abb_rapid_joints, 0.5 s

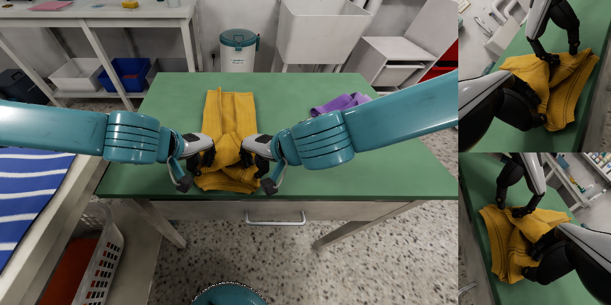R joints 125 33 -119 133 -130 55 -95, 450 -61 841, 0 0 -100, 85 53 0, 22, tips 15 28 124, 21 66 125, 4 66 125. L joints 106 40 -100 133 50 -67 70, 456 68 839, 0 0 -100, -85 53 0, 19, tips 15 -30 124, 21 -64 125, 4 -64 125. Torso joints 174. Base. Head 0 52. Camera 204 0 1219, 62 0 -78, 0 -100 0
T_ROB_R: MoveAbsJ [125.4,33.0,-119.2,133.3,-130.0,55.0,-95.2], vmax, fine, tool0;
T_ROB_R: g_MoveTo 22.4;
T_ROB_R: Set_thumb [15.4,28.2,124.1];
T_ROB_R: Set_index [21.0,65.6,125.4];
T_ROB_R: Set_middle [3.7,65.8,125.1];
T_ROB_L: MoveAbsJ [106.0,40.2,-99.6,132.8,49.7,-67.0,70.3], vmax, fine, tool0;
T_ROB_L: g_MoveTo 19.4;
T_ROB_L: Set_thumb [15.0,-30.0,124.2];
T_ROB_L: Set_index [21.2,-64.4,125.1];
T_ROB_L: Set_middle [4.1,-64.4,125.3];
Set_torso [174.1];
Set_base [0.0,0.0,0.0];
Set_head [0.0,51.7];

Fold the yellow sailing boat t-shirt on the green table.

T_ROB_R: MoveAbsJ [125.0,33.0,-119.1,134.5,-131.0,56.1,-94.1], vmax, fine, tool0;
T_ROB_R: g_MoveTo 22.3;
T_ROB_R: Set_thumb [15.4,27.7,124.3];
T_ROB_R: Set_index [21.1,66.3,125.2];
T_ROB_R: Set_middle [3.8,66.7,125.4];
T_ROB_L: MoveAbsJ [105.6,40.3,-99.7,134.2,48.8,-67.9,71.5], vmax, fine, tool0;
T_ROB_L: g_MoveTo 20.3;
T_ROB_L: Set_thumb [16.0,-28.5,125.1];
T_ROB_L: Set_index [21.6,-63.5,125.7];
T_ROB_L: Set_middle [4.2,-64.6,125.4];
Set_base [0.1,0.0,0.0];
